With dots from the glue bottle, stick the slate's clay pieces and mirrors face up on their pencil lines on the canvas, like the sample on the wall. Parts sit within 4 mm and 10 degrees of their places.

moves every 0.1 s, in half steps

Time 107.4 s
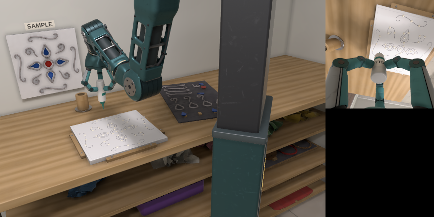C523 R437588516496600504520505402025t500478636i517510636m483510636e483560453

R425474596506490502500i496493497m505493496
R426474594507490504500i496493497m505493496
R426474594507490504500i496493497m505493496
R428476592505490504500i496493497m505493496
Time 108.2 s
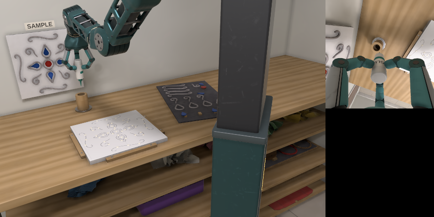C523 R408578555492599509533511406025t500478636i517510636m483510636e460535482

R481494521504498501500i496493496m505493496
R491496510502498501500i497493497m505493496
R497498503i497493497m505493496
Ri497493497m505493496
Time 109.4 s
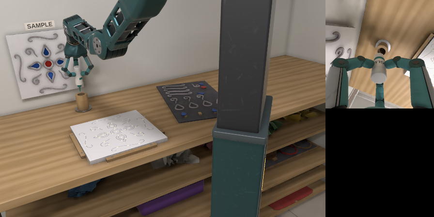C523 R406588558492599511534513407025t500478636i517510636m483510636e458541484

R500540500i496493496m505493496e500542500
R500534500i496493496m505493496e500542500
R500524500i496493496m505493496e500538500
R500510500i497493497m505493496
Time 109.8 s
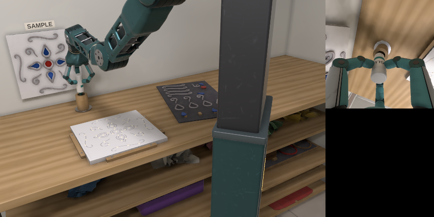C523 R406596558491599511534513407025t500478636i517510636m483510636e458550484

Ri497493497m505493496
Ri496493497m505493496
R501502498i496493497m505493496
Ri496493496m505493496
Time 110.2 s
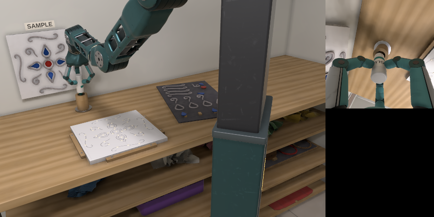C523 R406596558491599511534513407025t500478636i517510636m483510636e458550485

Ri496493496m505493496
R500504500i496493496m505493496
R500508500i496493497m505493496
R500512500i496493497m505493496
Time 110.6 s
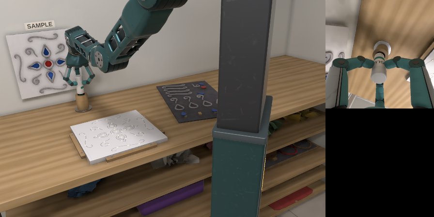C523 R406598558491599511534513407025t500478636i517510636m483510636e458550484

R501514498i496493497m505493496
R501510496i496493496m505493496
R504504495i496493496m505493496
R504500495i496493496m505493496
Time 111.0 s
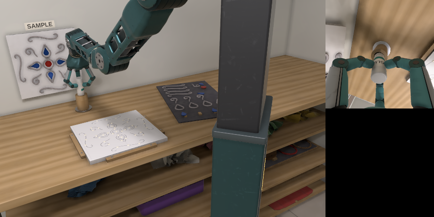C523 R406599557491599511534513407025t500478635i517510636m483510636e459552484

R504502495i496493496m505493496
R500508500496500494500t500504498i496493496m505493496
R496512505489500490500i496493496m505493496
R493512510485502489500i496493496m505493496
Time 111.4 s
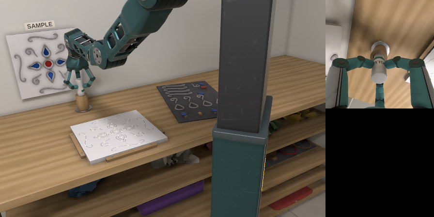C523 R406601557496600505535506406025t500478635i517510636m483510636e457548486

R493516510487502489500t500505498i496493496m505493496
R496514505492500493500i497493497m505493496
R500512500i497493497m505493496
R500508500i497493497m505493496
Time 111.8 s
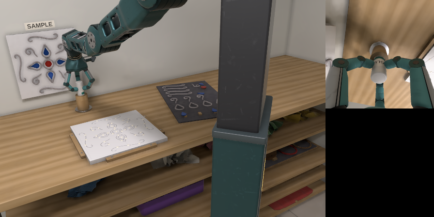C523 R405604558500600500535500406025t500478636i517510636m483510636e453537491

Ri496493496m505493496
Ri496493496m505493496
Ri497493496m505493496
Rt500504498i497495497m504495497
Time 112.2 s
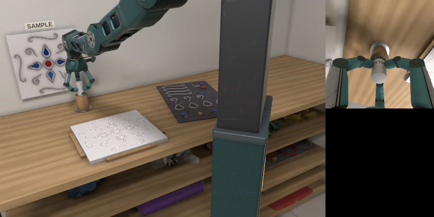C523 R405605558500600500534500406025t500478636i517510636m483510636e453536491

Rt500501499i499498499m501498499
Rt500499500i500500501m499500500
Rt500499500i501501500
Rt500498500i502501500m499501500
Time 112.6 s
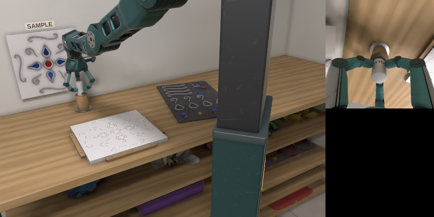C523 R405605558500600500535500406028t500476636i519511636m481511636e453536491

Rt500498500m498501500
Rt500494501i506503500m494503500
Rt500494500i507504500m493504500
hold
Rt500498500i504502500
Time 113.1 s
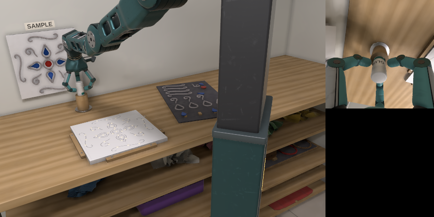C523 R405605558500600500535500406042t500470636i525514636m475514636e453536491

hold
hold
R500488500
R500474500
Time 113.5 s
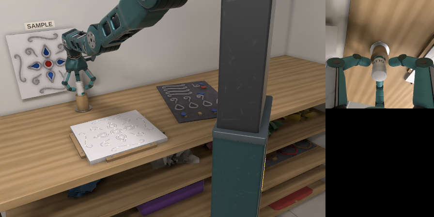C523 R405603558500600500535500406045t500469636i527515636m474515636e453537491

R501454498
R498442493
R488450460
R475470422
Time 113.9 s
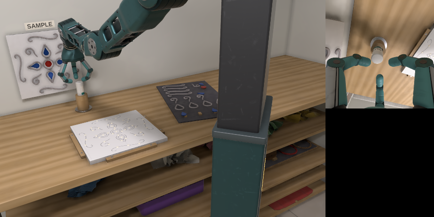C523 R403592553500600500535500406045t500469636i527515636m474515636e453541488

R464484398498498499500
R459490386498496499500
R460494382
R462494383501496498500
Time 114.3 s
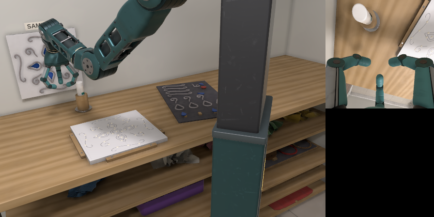C523 R395590528500600500536500407045t500469636i527515636m474515636e451552475

R462494385498494499500
R460494384498494499500
R460494384498494499500
R460494384498492499500
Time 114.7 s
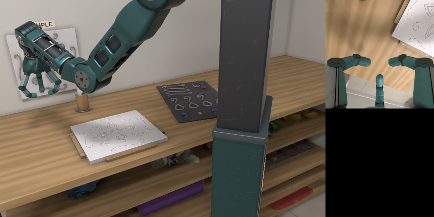C523 R386589503500600500541500409045t500469636i527515636m474515636e447558461

R461492387500492500500
R462494385500492500500
R462494385498492499500
R461492387498492499500
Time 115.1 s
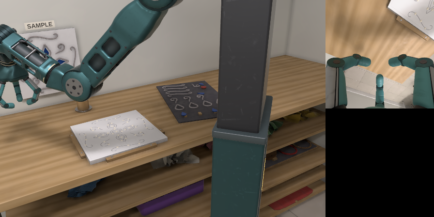C523 R377587478500600500546500411045t500469636i527515636m474515636e443559449

R462492389500492500500
R464494396500492500500
R469496412498492499500
R476494431498494499500
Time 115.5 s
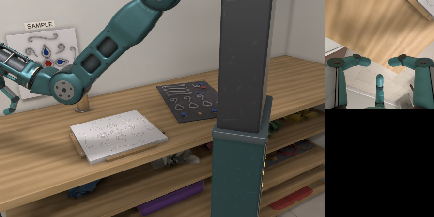C523 R369586457500600500552500414045t500469636i527515636m474515636e439556438

R486496453
R490498472500498500500
hold
R499500497
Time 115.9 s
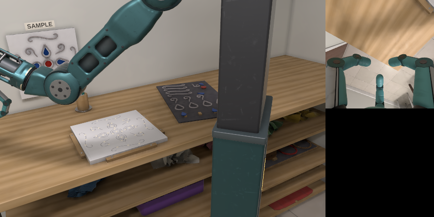C523 R368585451500600500553500415045t500469636i527515636m474515636e437554434

hold
hold
B499500500
B497500495
B494500485
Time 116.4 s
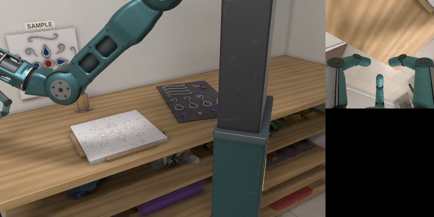C523 R368586452500600500552500415045t500469636i527515636m474515636e438555434

B490500472
R503498503 B485501460
B480501450
B477501439
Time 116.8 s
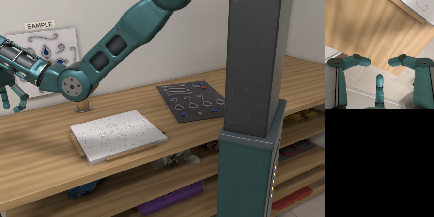C523 R378586464500600500544500410045t500469636i527515636m474515636e444555439

R502498501 B474502429
B472503421
B469503416
R502498501 B467504413
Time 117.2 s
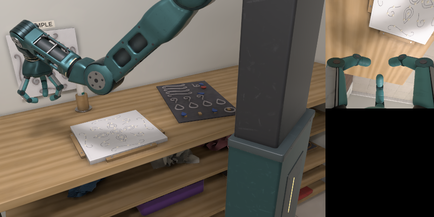C523 R401586488500600500524500403045t500469636i527515636m474515636e459555449

B466504411
B465504411
R501500498 B465505414
B466505415
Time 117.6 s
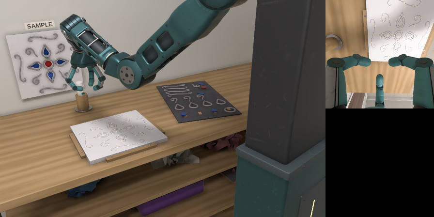C523 R435585510500600500498500400045t500469636i527515636m474515636e481555457

B467504421
B469504429
B472504434
R498500499 B475504442
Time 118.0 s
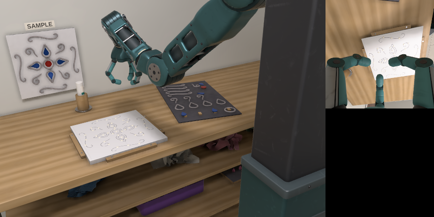C523 R467585521500600500476500403045t500469636i527515636m474515636e501555459

B478503452
R496502501 B482503462
R496500499 B486502471
B490502480
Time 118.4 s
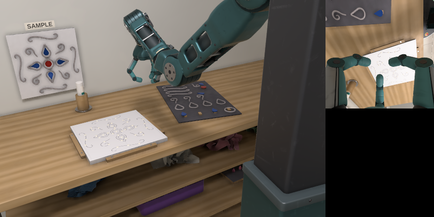C523 R484585523500600500466500406045t500469636i527515636m474515636e513555458

R498502499 B495502489
R496502501 B501502493
B511502486
B523501471
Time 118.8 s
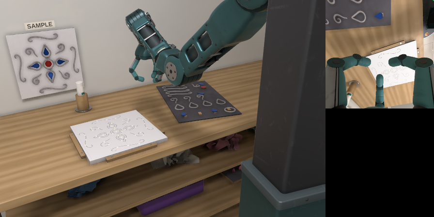C523 R485585525500600500464500407045t500469636i527515636m474515636e514555459

R502504507 B536500451
B547499436
B555498429
R504502508 B560496421
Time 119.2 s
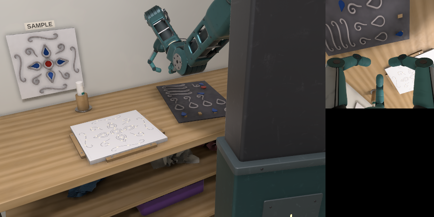C523 R504586556500600500449500414045t500469636i527515636m474515636e520555483

B563495417
B562495420
B560495425
B555495432
